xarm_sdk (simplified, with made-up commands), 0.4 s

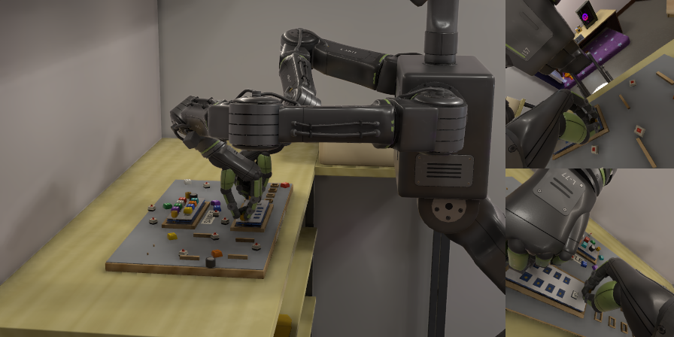R 403 -63 54, -1 0 -100, 100 -9 -1, 0, tips 13 38 124, 21 43 120, 6 62 127, -10 42 56, -22 42 51. L 409 68 55, 0 0 -100, 100 4 0, 0, tips 21 -37 124, 26 -59 126, 5 -45 121, -10 -41 57, -22 -42 51. Base. Camera 174 1693 581, 13 -96 -26, -99 -13 0
right.set_servo_cartesian([402.6, -63.5, 54.2, -179.7, -0.1, 84.9])
right.set_gripper_position(0)
right.move_thumb(12.5, 37.8, 123.8)
right.move_index(21.3, 43.0, 120.4)
right.move_middle(5.8, 61.7, 127.0)
right.move_ring(-9.6, 41.7, 56.1)
right.move_little(-21.9, 41.9, 51.0)
left.set_servo_cartesian([409.4, 68.1, 54.7, -179.8, -0.1, 92.4])
left.set_gripper_position(0)
left.move_thumb(21.1, -37.1, 123.9)
left.move_index(26.0, -58.5, 125.8)
left.move_middle(5.2, -44.9, 120.7)
left.move_ring(-9.5, -41.5, 56.7)
left.move_little(-21.8, -41.6, 51.0)
base.move(0.0, 0.0, 0.0)

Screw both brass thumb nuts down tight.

right.set_servo_cartesian([402.5, -65.1, 54.8, -179.5, -0.4, 102.6])
right.set_gripper_position(224)
right.move_thumb(13.8, 28.3, 124.1)
right.move_index(24.7, 71.5, 125.2)
right.move_middle(5.9, 67.2, 125.3)
right.move_ring(-9.5, 40.5, 62.2)
right.move_little(-21.4, 39.3, 55.9)
left.set_servo_cartesian([408.3, 68.4, 56.1, -179.7, 0.0, 110.3])
left.set_gripper_position(230)
left.move_thumb(15.5, -27.2, 123.8)
left.move_index(24.1, -66.3, 125.1)
left.move_middle(6.3, -67.5, 123.9)
left.move_ring(-9.9, -40.4, 62.3)
left.move_little(-21.5, -39.9, 55.5)
base.move(-0.1, 0.0, 0.0)
